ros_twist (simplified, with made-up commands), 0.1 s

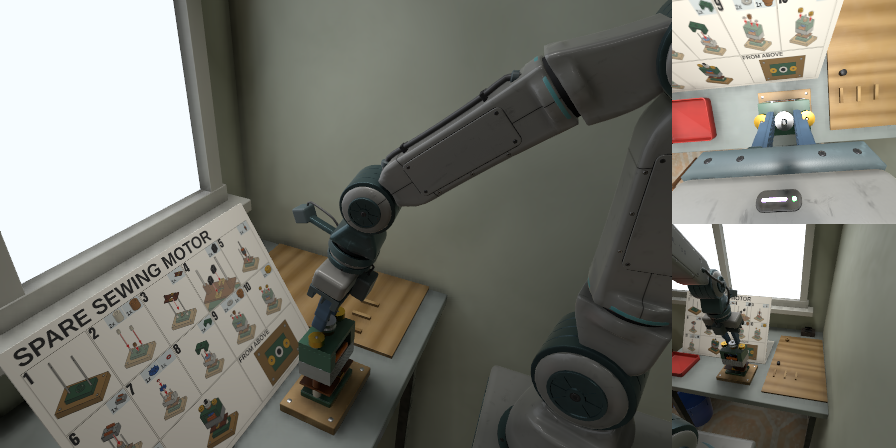R 416 28 167, 30 -1 -95, -3 -100 0, 26. Base. Camera 173 511 626, 37 -79 -48, -90 -43 1

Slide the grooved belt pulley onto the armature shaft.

twist: {linear: {x: 0.000, y: 0.002, z: 0.027}, angular: {x: 0.00, y: 0.00, z: 0.00}}
gripper: {position: 0.000}
cmd_vel: {linear: {x: 0.000, y: 0.000}, angular: {z: 0.00}}
